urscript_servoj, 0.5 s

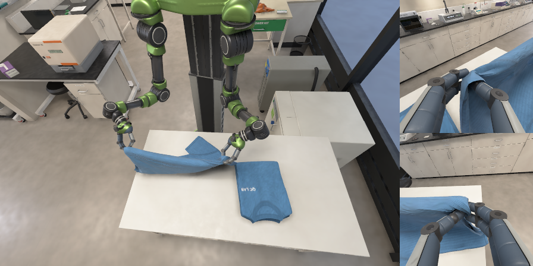R joints 24 5 109 68 -103 49, 584 -246 1112, 73 32 -60, 37 -93 -5, 0, tips 0 -9 145, 12 5 147, -12 4 146. L joints 40 -8 120 69 -111 24, 488 298 1112, 85 -29 -43, -39 -91 -17, 0, tips 0 4 145, 12 -4 147, -12 -2 147. Torso joints 764. Base. Camera 881 373 1960, -50 -25 -83, -34 94 -8
servoj([0.4194, 0.0918, 1.9076, 1.1800, -1.7926, 0.8600]) # right
rq_move(255) # right
set_thumb([0.000, -0.009, 0.145]) # right
set_index([0.012, 0.005, 0.147]) # right
set_middle([-0.012, 0.004, 0.146]) # right
servoj([0.7018, -0.1375, 2.0881, 1.2095, -1.9358, 0.4243]) # left
rq_move(255) # left
set_thumb([0.000, 0.004, 0.145]) # left
set_index([0.012, -0.004, 0.147]) # left
set_middle([-0.012, -0.002, 0.147]) # left
set_torso([0.764])
set_base([0.000, 0.000, 0.0000])

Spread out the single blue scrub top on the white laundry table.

servoj([0.4759, 0.0519, 1.9987, 1.2707, -1.8266, 0.9178]) # right
set_thumb([0.000, 0.021, 0.126]) # right
set_index([0.012, -0.019, 0.133]) # right
set_middle([-0.012, -0.019, 0.133]) # right
servoj([0.7113, -0.1768, 2.1616, 1.2229, -1.9254, 0.4768]) # left
set_thumb([0.000, -0.026, 0.125]) # left
set_index([0.012, 0.022, 0.132]) # left
set_middle([-0.012, 0.022, 0.132]) # left
